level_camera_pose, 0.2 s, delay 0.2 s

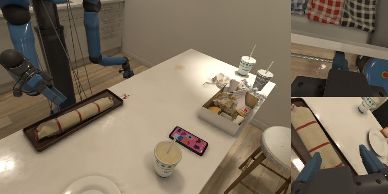R -295 510 577, 75 62 -23, 21 -56 -80, 94. L -41 1013 1435, 33 90 -30, -67 0 -74, 0. Base. Camera 1560, 6 63 78, 100 -9 0
R426628394575562477521444420094 L490753609533590470433500426000 B500500500

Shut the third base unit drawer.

L495754604538586467434500425000
